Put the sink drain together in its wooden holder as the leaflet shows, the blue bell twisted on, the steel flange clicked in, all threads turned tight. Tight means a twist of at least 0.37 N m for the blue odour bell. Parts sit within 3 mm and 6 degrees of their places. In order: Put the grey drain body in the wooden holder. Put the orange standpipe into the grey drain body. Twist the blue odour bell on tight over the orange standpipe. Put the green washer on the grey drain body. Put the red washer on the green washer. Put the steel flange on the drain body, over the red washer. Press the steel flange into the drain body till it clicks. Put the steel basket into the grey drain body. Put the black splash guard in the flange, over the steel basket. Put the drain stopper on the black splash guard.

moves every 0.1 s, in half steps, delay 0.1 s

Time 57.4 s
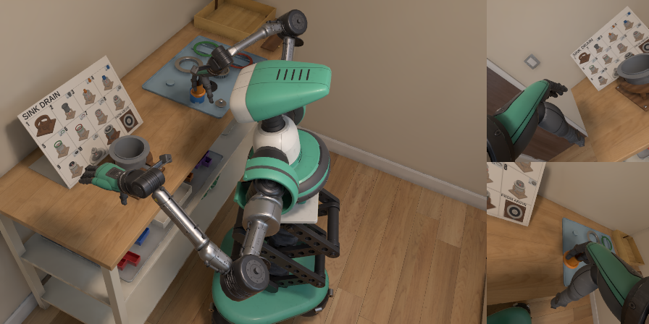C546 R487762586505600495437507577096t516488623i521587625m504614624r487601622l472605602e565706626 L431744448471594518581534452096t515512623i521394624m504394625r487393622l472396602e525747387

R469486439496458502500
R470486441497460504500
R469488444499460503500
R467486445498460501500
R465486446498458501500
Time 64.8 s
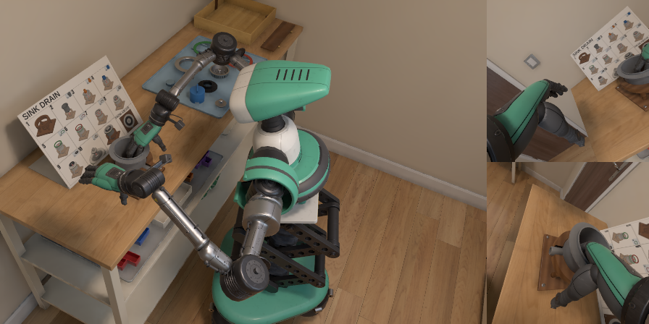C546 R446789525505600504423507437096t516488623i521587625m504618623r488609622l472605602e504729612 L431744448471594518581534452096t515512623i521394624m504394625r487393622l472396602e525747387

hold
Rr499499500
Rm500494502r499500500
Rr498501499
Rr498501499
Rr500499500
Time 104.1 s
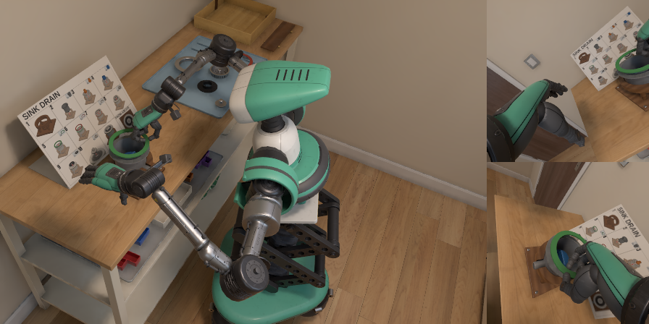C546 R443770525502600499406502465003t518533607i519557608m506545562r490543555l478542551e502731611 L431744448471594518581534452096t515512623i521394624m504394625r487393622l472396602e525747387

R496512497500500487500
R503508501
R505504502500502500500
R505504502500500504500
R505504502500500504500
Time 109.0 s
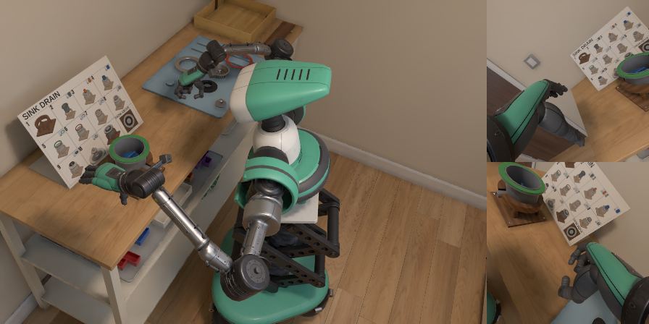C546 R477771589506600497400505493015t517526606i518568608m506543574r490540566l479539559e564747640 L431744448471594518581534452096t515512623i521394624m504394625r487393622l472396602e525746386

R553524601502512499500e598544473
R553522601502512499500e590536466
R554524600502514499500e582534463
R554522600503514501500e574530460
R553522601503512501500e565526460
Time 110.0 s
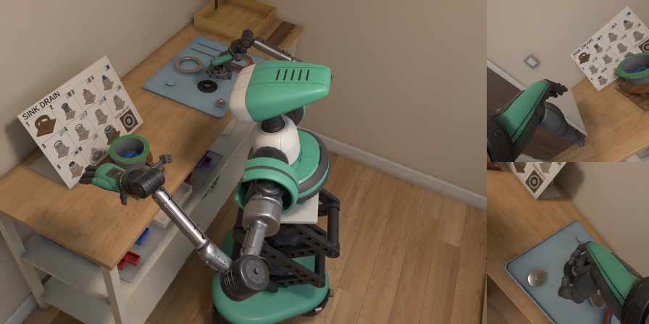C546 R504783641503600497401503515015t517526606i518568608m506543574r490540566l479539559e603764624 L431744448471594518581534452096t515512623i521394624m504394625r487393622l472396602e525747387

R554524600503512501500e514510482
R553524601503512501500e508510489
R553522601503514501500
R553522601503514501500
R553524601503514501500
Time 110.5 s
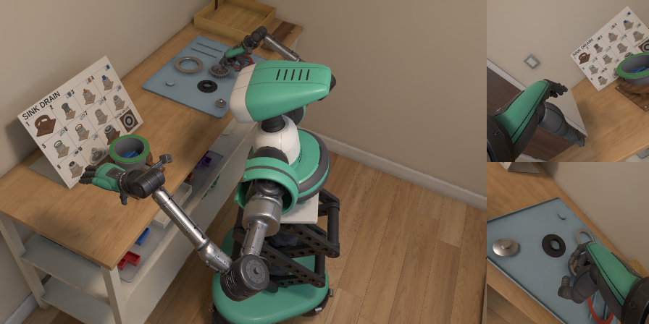C546 R517789666502600498403502526015t517526606i518568608m506543574r490540566l479539559e607766620 L431744448471594518581534452096t515512623i521394624m504394625r487393622l472396602e525747387

R553524601503512501500e487502510
R553524601503512501500e483502515
R552522599503512501500e478500519
R550522596503512501500e475494523
R547520589502512499500e471498523
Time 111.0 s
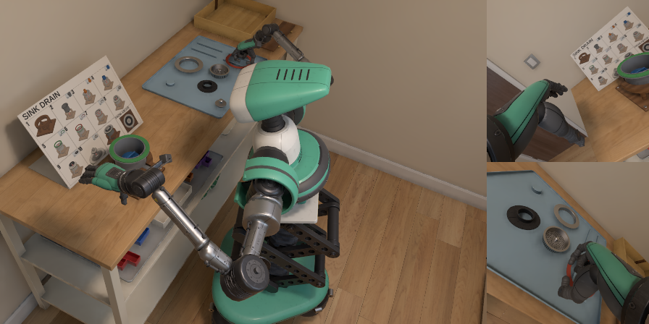C546 R531795692500600499407501537015t517526606i518568608m506543574r490540566l479539559e604766623 L431743448471594518581534452096t515512623i521394624m504394625r487393622l472396602e525747387

R536514571502510499500e474498519
R524510551503508501500e483492515
R513506527e491494509
R504500509
hold
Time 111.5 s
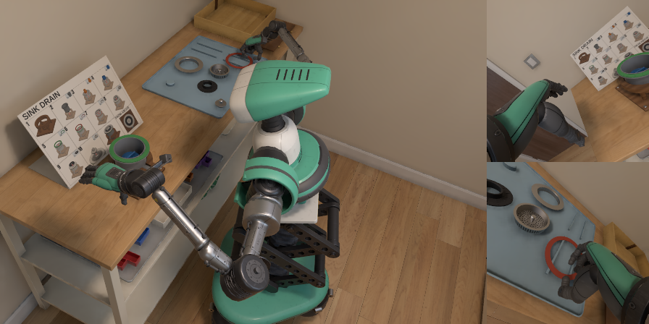C546 R539799708500600499410500544015t517526606i518568608m506543574r490540566l479539559e598764627 L431744448471594518581534452096t515512623i521394624m504394625r487393622l472396602e525747387

hold
hold
R502512499
R501524497
R501532497
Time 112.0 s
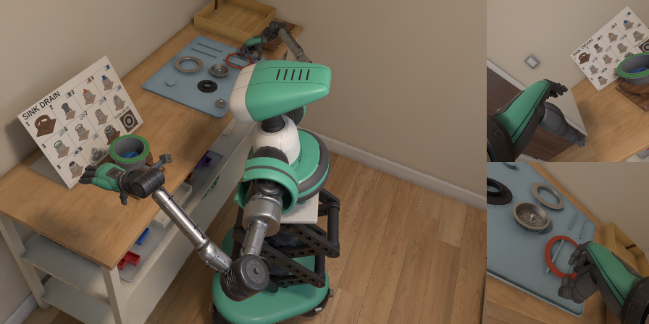C546 R539800708500600500410500544015t517526606i518568608m506543574r490540566l479539559e598765627 L431744448471594518581534452096t515512623i521394624m504394625r487393622l472396602e525747387

R502532499
R502528499
R500522500
hold
hold
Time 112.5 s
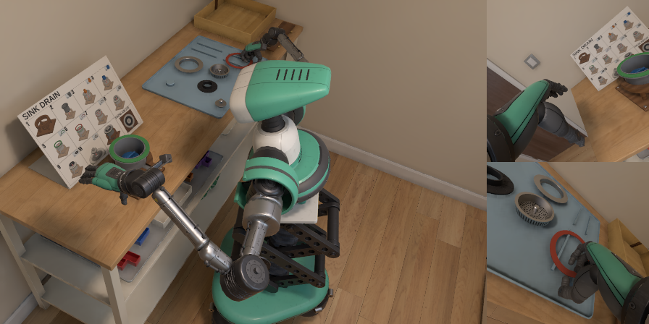C546 R539807708500600500410500544015t517526606i518568608m506543574r490540566l479539559e599766626 L431744448471594518581534452096t515512623i521394624m504394625r487393622l472396602e525747387

hold
Rt500503500i500497500
Rt500505500i500495500
hold
Ri500495500
Ri501495500
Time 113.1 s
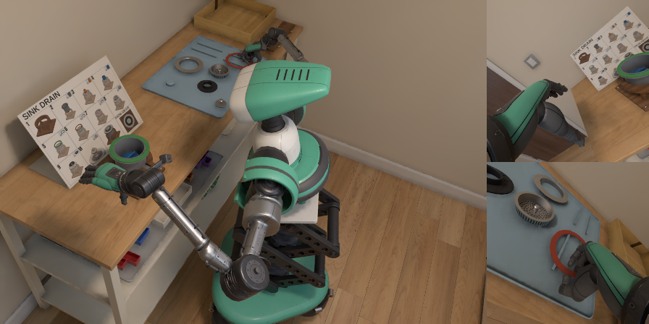C546 R539807708500600500410500544008t518530606i518564608m506543574r490540566l479539559e599766626 L431744448471594518581534452096t515512623i521394624m504394625r487393622l472396602e525747387

Rt500501500i501495500
Rt500502500i501495500
Rt500503500i500495500
Rt500504500i500495500
Rt500504500i500495500
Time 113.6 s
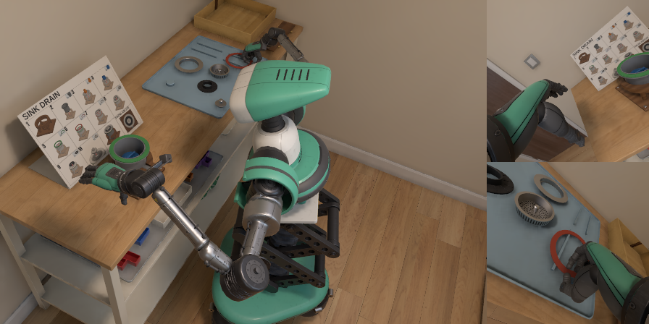C546 R539807708500600500410500544002t517533606i519556608m506543574r490540566l479539559e599766626 L431744448471594518581534452096t515512623i521394624m504394625r487393622l472396602e525747387

Ri501495500
Rt500503500
Rt500503500
Rt500503500
Rt500504500
Rt500505500
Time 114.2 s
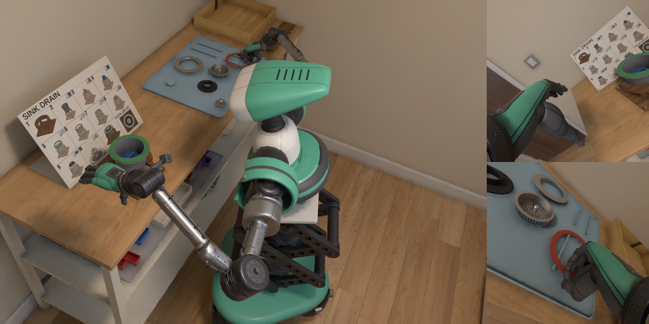C546 R539807708500600500410500544000t517538607i520551608m506543574r490540566l479539559e599766626 L431744448471594518581534452096t515512623i521394624m504394625r487393622l472396602e525747387

Rt500501499i500498499
Rt500502498i500497498m500500498r500501498l500500498
Rm500500497r500500497
Rt500501499i500499499r500500498
Rt500495501i499507500m500500501r500499500l501500500
Rt500489501i498514500m500500502r500500502l500500501
Rt500487500i498516500m500500502l500500502
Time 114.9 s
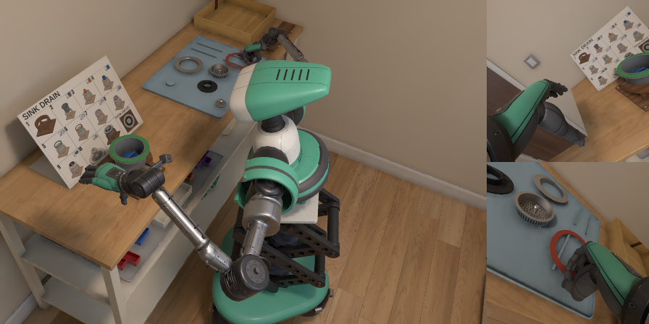C546 R539807708500600500410500544000t517539606i519552608m506543572r490540564l479540558e599766626 L431744448471594518581534452096t515512623i521394624m504394625r487393622l472396602e525747387

Rm500500502
Rm500500501
hold
hold
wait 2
R500482500
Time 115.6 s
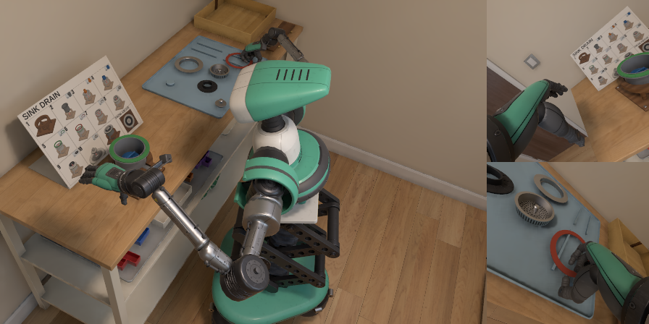C546 R539807708500600500410500544015t517526606i517568608m506543574r490540566l478539559e599766626 L431744448471594518581534452096t515512623i521394624m504394625r487393622l472396602e525747387

R500464500
R499454498
R499460498
R500474500
hold
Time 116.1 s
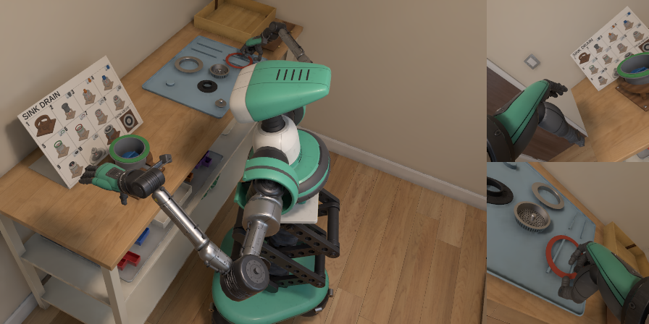C546 R539799708500600500410500544015t517526606i517568608m506543574r490540566l478539559e599764626 L431744448471594518581534452096t515512623i521394624m504394625r487393622l472396602e525747387

hold
hold
hold
R500512500
R500526500
R500536500
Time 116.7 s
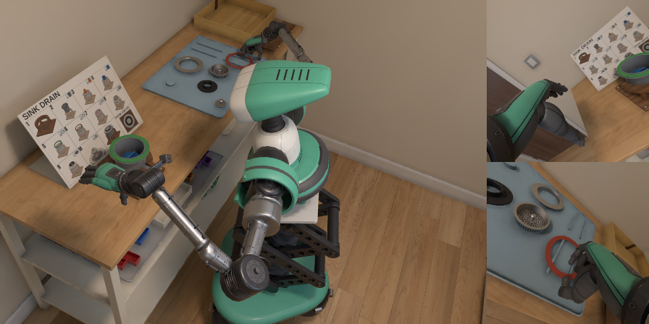C546 R539800708500600500410500544015t517526606i517568608m506543574r490540566l478539559e599764627 L431744448471594518581534452096t515512623i521394624m504394625r487393622l472396602e525747387

R500536500e500516496
R500530500
R500522500
R500510500
hold
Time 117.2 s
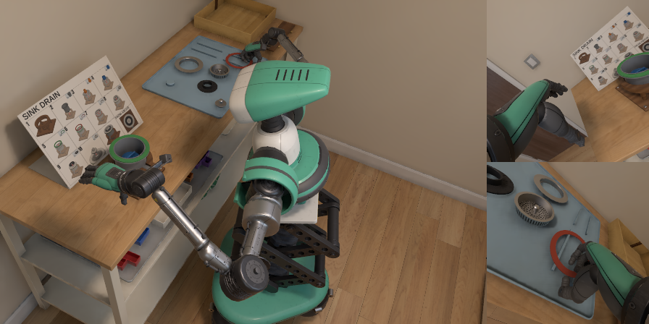C546 R539808708500600500410500544015t517526606i517568608m506543574r490540566l478539559e599767626 L431744448471594518581534452096t515512623i521394624m504394625r487393622l472396602e525747387

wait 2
Rt501505500i501495500
hold
Rt500504500i500495500
Rt500502500i501495500
Ri501495500
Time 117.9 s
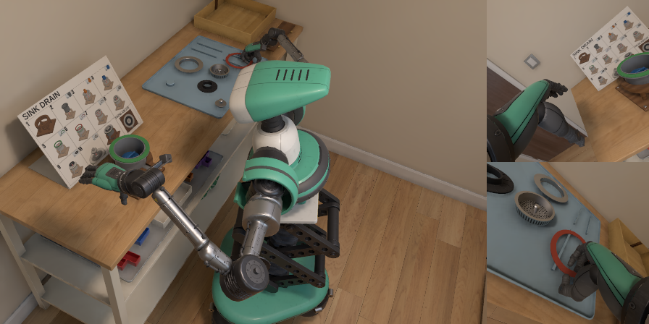C546 R539808708500600500410500544009t518530607i518564608m506543574r490540566l478539559e599767626 L431744448471594518581534452096t515512623i521394624m504394625r487393622l472396602e525747387

Rt500502500i501495500
Rt500503500i500495500
Rt500504500i500495500
Rt500504500i500495500
Rt500500499i500498499
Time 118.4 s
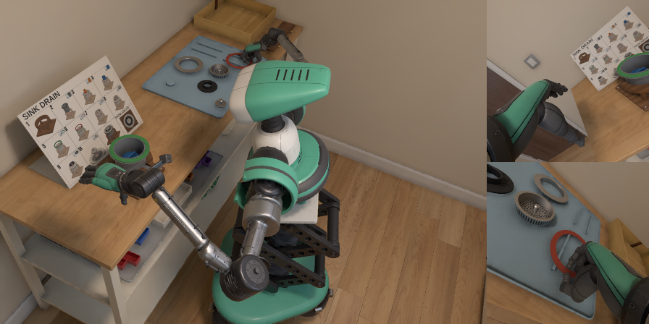C546 R539808708500600500410500544002t518533607i518557609m506543574r490540566l478539559e599767626 L431744448471594518581534452096t515512623i521394624m504394625r487393622l472396602e525747387

Rt500503497i501496497m500500498r500500499l501500499
Rt500504497i501495496m500500497r500500497l501500497
Rm500500497
Rt500505498i501494497m500500497r500500497
Rm500500497r500500497l501500498
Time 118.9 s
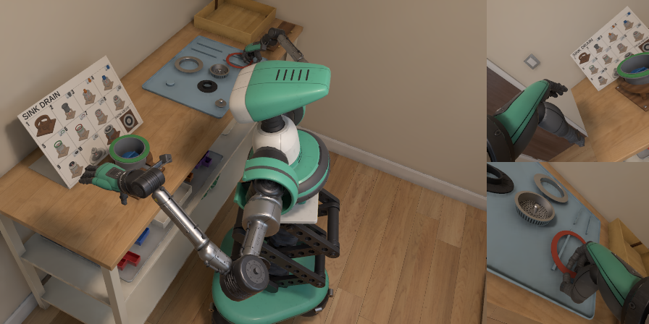C546 R539808708500600500410500544002t518533607i518557609m507543572r490540563l479540557e599767626 L431744448471594518581534452096t515512623i521394624m504394625r487393622l472396602e525747387

Rt500505497m500500497l501500498
Rm500500497r500500497l500500498
Rm500500497r500501497l500500498
R500496500
R500488500m500500497r500501498l500501498
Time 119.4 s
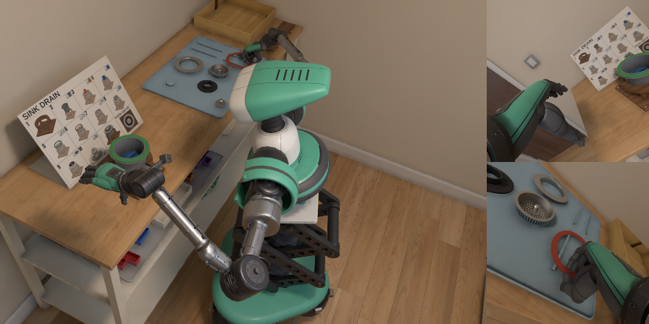C546 R539808708500600500410500544002t518533607i518557609m507543567r490540559l479540554e599767626 L431744448471594518581534452096t515512623i521394624m504394625r487393622l472396602e525747387

R499470498502498499500
R495454489
R483450464500492500500m500501499r500501499l500501499
R468454438500488500500
R457464414500484500500e525504479
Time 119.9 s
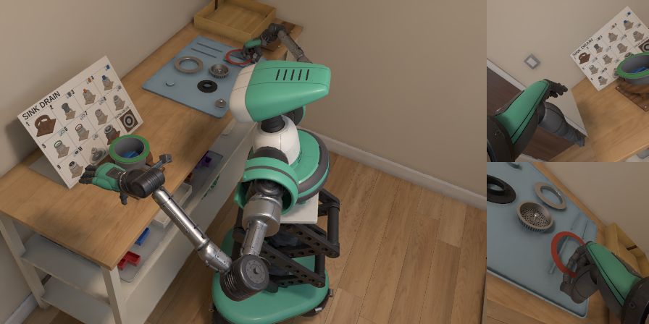C546 R538800705500600501409500542002t518533607i518557609m507544564r490541557l478541552e600765625 L431744448471594518581534452096t515512623i521394624m504394625r487393622l472396602e525747387

R450472404499482498500m500501499r499501499e523510478
R449478402497482499500e516510483
R449480402498482501500
R448478401498482501500
R448478401498480501500
